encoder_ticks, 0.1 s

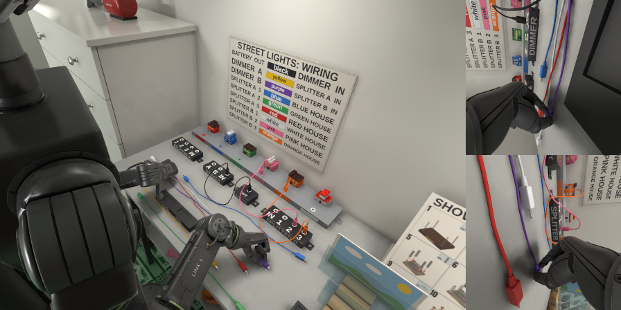R joints -8 10 -30 109 -43 -72 10, 421 -188 13, 13 -66 -74, 98 20 0, 2, tips 13 28 104, 14 47 106, 6 37 54, -8 34 48, -18 34 43. L joints -25 11 -14 121 -46 -72 15, 331 291 13, -7 66 -75, -100 -10 0, 1, tips 13 -29 104, 13 -48 105, 5 -37 54, -8 -33 49, -18 -33 44. Torso joints 751. Base. Camera 101 -437 701, 48 63 -62, 82 -57 5
1961,2166,1710,3286,1559,1225,2166,2,13,28,104,14,47,106,6,37,54,-8,34,48,-18,34,43,1758,2170,1889,3421,1521,1230,2223,1,13,-29,104,13,-48,105,5,-37,54,-8,-33,49,-18,-33,44,751,0,0,2048

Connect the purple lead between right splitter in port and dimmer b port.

1961,2166,1711,3285,1559,1225,2166,0,14,39,102,15,37,102,6,38,53,-8,34,48,-18,35,43,1759,2171,1890,3420,1522,1230,2223,0,13,-39,101,15,-39,102,5,-38,52,-8,-34,48,-18,-34,43,751,0,0,2048
